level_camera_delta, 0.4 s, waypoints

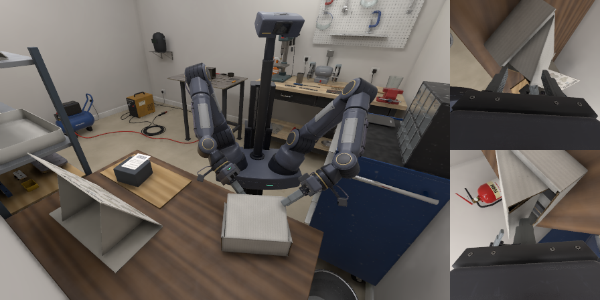R 73 524 519, 61 59 -54, -19 76 62, 0. L 218 517 487, -78 61 -14, -41 -66 -62, 66. Base. Camera 640, 1 53 85, 100 -1 0

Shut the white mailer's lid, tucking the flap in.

R499525504500501500500 L499520521497502500500 B500500500
